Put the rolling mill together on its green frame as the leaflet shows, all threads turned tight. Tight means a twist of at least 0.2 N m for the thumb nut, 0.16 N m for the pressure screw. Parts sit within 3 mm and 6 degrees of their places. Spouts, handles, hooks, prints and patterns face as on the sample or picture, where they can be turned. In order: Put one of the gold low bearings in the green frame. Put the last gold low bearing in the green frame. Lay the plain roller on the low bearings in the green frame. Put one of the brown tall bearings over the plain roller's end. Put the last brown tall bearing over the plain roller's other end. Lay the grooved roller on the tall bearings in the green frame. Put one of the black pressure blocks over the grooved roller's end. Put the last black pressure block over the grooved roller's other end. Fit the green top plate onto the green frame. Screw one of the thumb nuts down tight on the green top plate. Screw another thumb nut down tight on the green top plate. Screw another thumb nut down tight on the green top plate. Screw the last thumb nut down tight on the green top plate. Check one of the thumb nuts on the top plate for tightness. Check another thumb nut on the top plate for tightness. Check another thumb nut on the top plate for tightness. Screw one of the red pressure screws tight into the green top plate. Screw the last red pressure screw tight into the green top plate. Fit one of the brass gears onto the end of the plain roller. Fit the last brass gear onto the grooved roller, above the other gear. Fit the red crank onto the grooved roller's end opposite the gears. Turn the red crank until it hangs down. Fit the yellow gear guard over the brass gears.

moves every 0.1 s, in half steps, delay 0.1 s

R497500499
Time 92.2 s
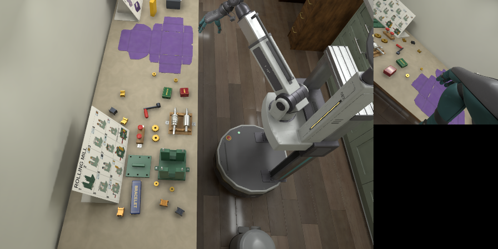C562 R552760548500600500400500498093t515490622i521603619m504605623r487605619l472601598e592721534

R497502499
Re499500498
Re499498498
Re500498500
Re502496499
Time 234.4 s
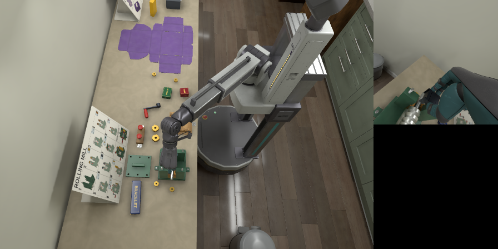C562 R500790352499600500496500400022t515525622i523562623m506562623r492528564l483531556e515743397

R496520501
R496512501
R499512503
R499518503
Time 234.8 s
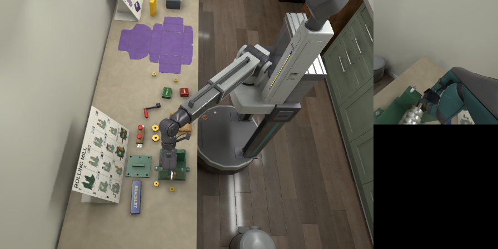C562 R499794351502600499497499400022t515525622i523562623m506562623r492528564l483531556e513747397

R499524503
R498528501
R498528501
R499528503
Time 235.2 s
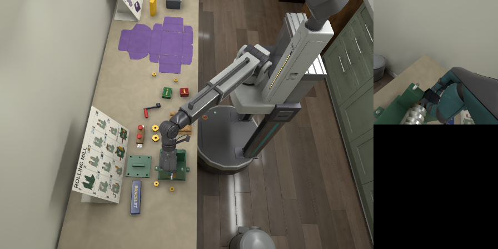C562 R500799351502600499497499400022t515525622i523562623m506562623r492528564l483531556e513751397

R499520503
R499510503
hold
hold
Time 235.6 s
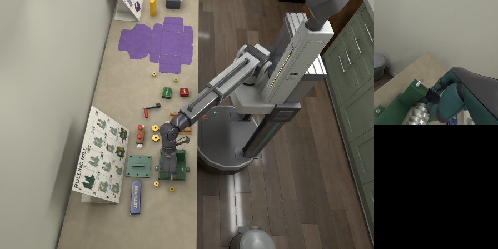C562 R500804351502600499497499400022t515525622i523562623m506562623r492528564l483531556e513755398

hold
Rt501512497i500495499m500495498r500500499
Rt500501500i500501500m500500499r500500501
Rt500499500m500501500r499500500
R498496501r500500499
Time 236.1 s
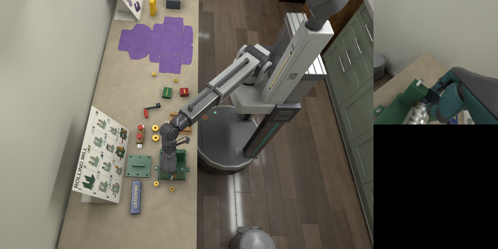C562 R500804352502600499497499400024t515524622i523563623m506563623r492528565l483531556e513755398

R498490501t500500499i500501500m500501500r500500499
R497480503t500499500m500501500
R497462503t500496500i500505500m500505500r500500501l500500501
R499446503t500495500i500511500m500509500r500501506l500500505
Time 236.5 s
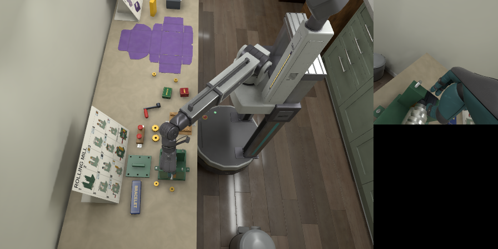C562 R500801352502600499497500400027t515523622i523564623m506565623r492528564l483531556e513753397

R499448503t500498500i500509500l500501510
R498460501t500501500i501506500r499503507l500500507
R498480501t500503500i501500499r499502507l499501508
Rr499501506
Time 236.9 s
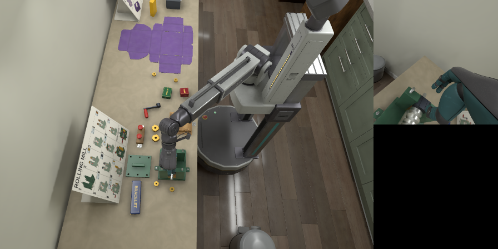C562 R500792351502600499497500400038t515520622i524574624m506573623r492530573l483531564e513745397

Rr500501503l500501505
Rr500500502
R497498503r500500501
Rt500497501i499505501m500497499
Rt500487502i497515500m499485492
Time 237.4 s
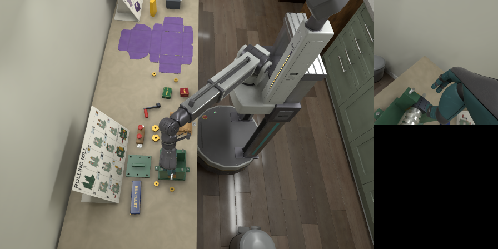C562 R499791351502600499497500400036t515522622i524573623m506573623r491531578l482532570e513744397

Rt500477501i494524497m499476482
Rt501476499i494524495m500473473l500501501
Rt501480498i495516496m501480477
Rt500489498m501490487
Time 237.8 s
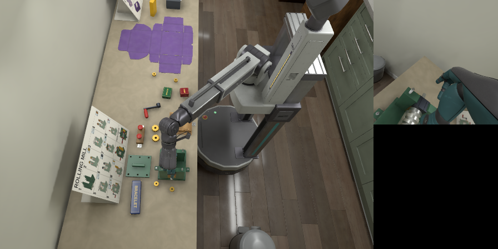C562 R499791351502600499497500400059t515498623i518599620m505545601r491531578l482532570e513744397

Rm501495492
Rm500497493
R499496503t500502500i499499500m500498495
R495480504t500506500i499495501
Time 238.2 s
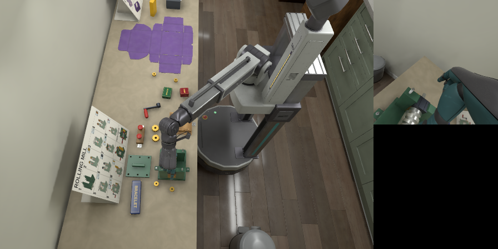C562 R499791351502600499497500400065t515491622i516603619m506537588r491531579l482533570e513744397

R489460506t500509500i499493502
R472438511t500510500i500491502
R451426518t500511500i500494502
R427438526501500502500t500511500i500494501
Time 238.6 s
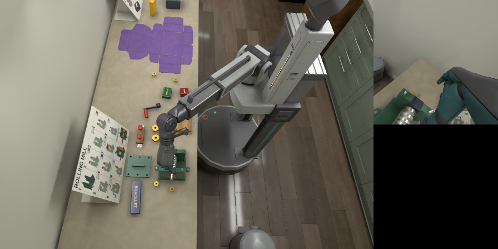C562 R496781353502600499497499400050t515501622i515595621m506536587r491531579l482533570e511738398

R409462532t500511500i500495501
R400496535t500508500i500492501
R401522537t500506500i500492501
R408548534t500504500i500491501
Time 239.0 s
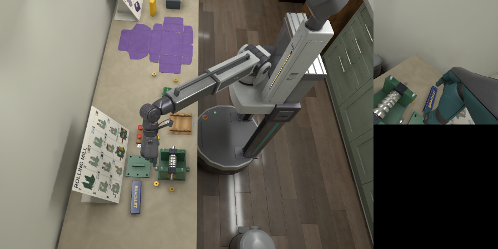C562 R477776359502600500497500400034t515513622i515587622m506536587r491531579l482533570e495730402

R418568531501502502500t500504500i500490501
R432584524t500504500i500492500
R444594521t500505500i500491500
R457600516501500502500t500506500
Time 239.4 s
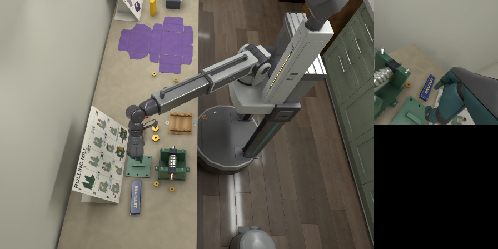C562 R461792365501600500497500400023t515518622i515576623m506536587r491531579l482533570e480742407

R467604515t500506500i500496500
R478606509t500501499i500493499m500500499r500500499
R485602507501502502500t500499500i500499500m501500500
R491582505t500501500m500500501
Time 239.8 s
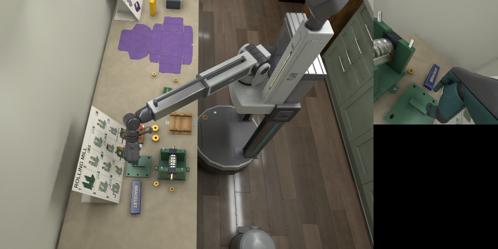C562 R455814368501600500497500400014t515523622i515568623m506536586r491531578l482533570e473761408

R497556503t500507499i500495499m500499499r500500498
R499526503t500501500i500501500m499500500r500500499
R499508503t500500501
Rt500499501
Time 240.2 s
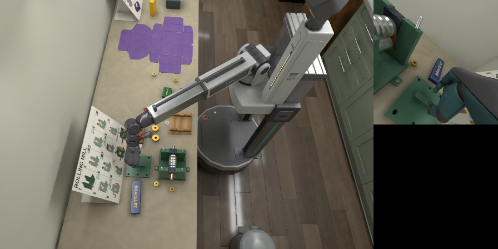C562 R454824368500600501496501400011t515526621i515567623m506536587r491531578l482533570e473772409

hold
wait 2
R501506502
R501514502
R500524500500498500500
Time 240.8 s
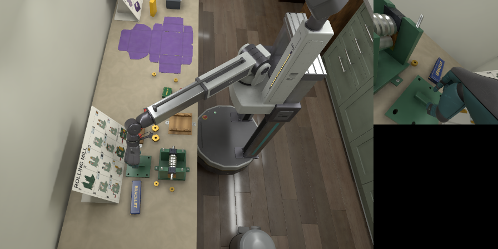C562 R454825368500600501496501400013t515525622i515570623m506537587r491531578l482533570e473773409

R500532500t500503500i500498500
R499534503t500502500i500497500
R499532503t501512497i501489498m501499498r500500499l501500500
R499520503t500502500i500498500m501500500r499500500l500500501
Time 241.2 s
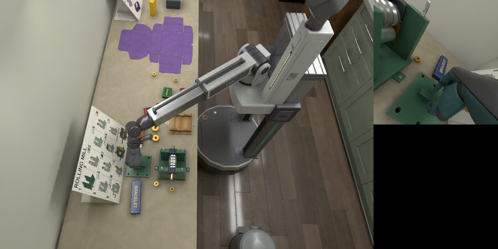C562 R454832368500600501497501400009t515528622i516567623m506536587r491531578l482533570e473778408

R501510502t500505498i500495499r500500499
R501504502t501514495i502487497m500499497r500499496l501499498
Rt503523490i504476492m500498496l502499496
R498500501t503525488i504476491m500498496r500499496
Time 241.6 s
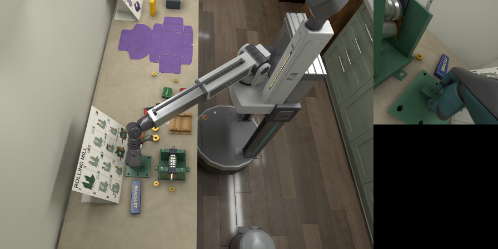C562 R454834368500600501497501400000t515533621i516559622m507536585r491531576l482532569e473781409

Rt505533482i506468485m500498496r500499496l502500496
Rm500498496r500499496l501500496
Rt505536481i506465482m500499496r500499496l501499496
Rt505536480m500499496r500499496l501499496
Rm500499496r500499496l501500496
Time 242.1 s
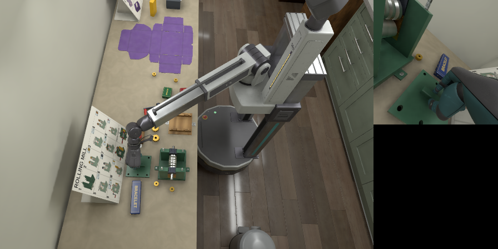C562 R454834368500600501497501400000t516534621i516558621m507533579r491530572l483531563e473781409

Rm500499496r500499496
Rt505537480m500499496r500500496l500500498
Rm500500496r500500496l500500498
hold
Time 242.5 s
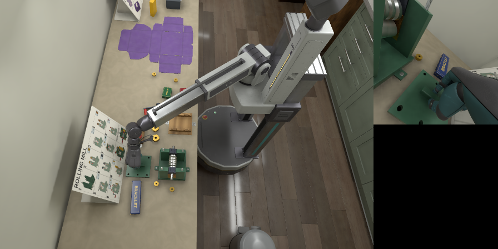C562 R454834368500600501497501400000t515534621i517558621m507532574r492529568l483531558e473781408

Rm500501498r500500497
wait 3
R500496500
R500494500
R498488501
R498482501
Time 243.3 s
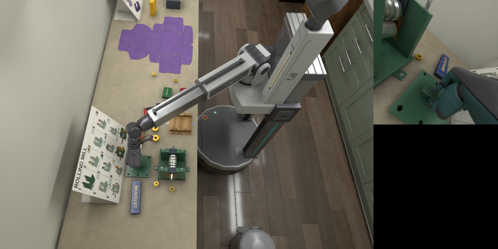C562 R454834368500600501497501400000t515534621i517559622m507533571r492528565l483531556e473780408

R498474501
R501470502
R501472504
R501480502
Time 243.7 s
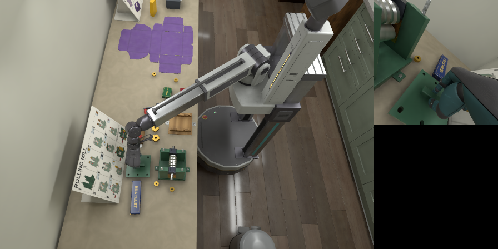C562 R454831368500600501497501400000t515535621i517559622m507533571r492528565l483531556e473778408

R501476502
R501480502
hold
hold
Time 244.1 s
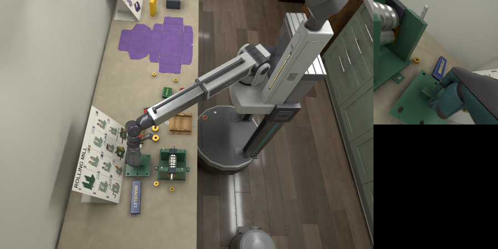C562 R454829368500600501497501400000t515535621i517559622m507533571r492528565l483531556e473776409

hold
hold
hold
hold
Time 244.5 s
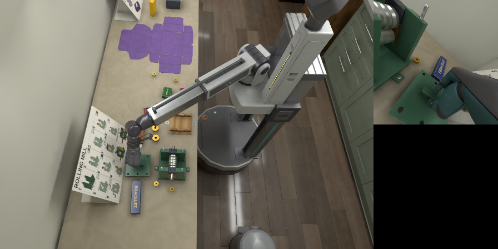C562 R454829368500600501497501400000t515535621i517559622m507533571r492528565l483531556e473776409

R503488501
Rt507536479m500500499r500500498
hold
hold
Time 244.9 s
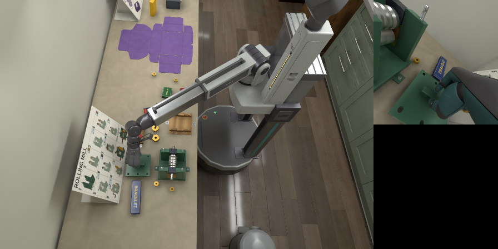C562 R454829368500600501497501400000t515535621i517559622m507533570r492528565l483531556e473776409

hold
hold
hold
hold
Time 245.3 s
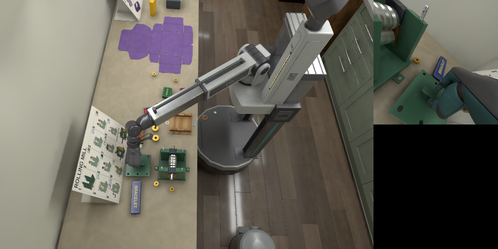C562 R454829368500600501497501400000t515535621i517559622m507533570r492528564l483531556e473776409

hold
R501484502
R501476502
R501464502
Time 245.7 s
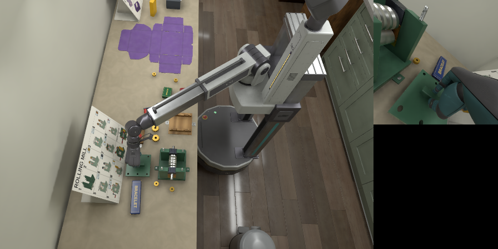C562 R454829368500600501497501400000t515535621i517559622m507533570r492528564l483531556e473776409

R503454503501500502500
R503442503
R503432501
R504422501
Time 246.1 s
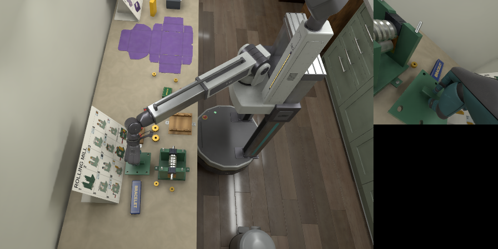C562 R455820368499600501497501400000t515535621i517559622m507533570r492528564l483531556e474770409

R509412501
R513408502500502500500
R519410500
R525412500
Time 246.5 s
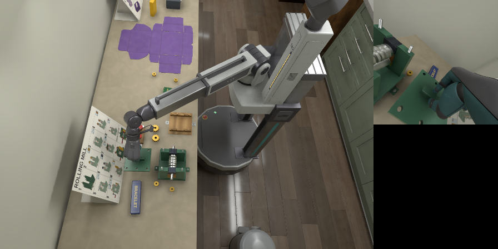C562 R456804368499600501496501400000t515535621i517559622m507533570r492528564l483531556e475756409

R535418499
R544426500
R554434499
R563444498
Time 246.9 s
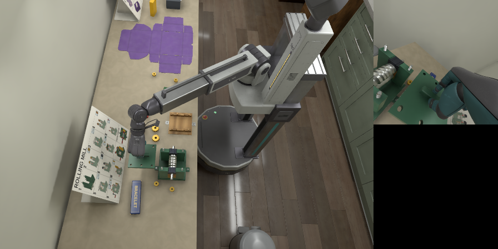C562 R464789367499600501496501400000t515535621i517559622m507533570r492528564l483531556e482743408

R571454498500500500500
R575466498
R580476499
R578486500500502500500
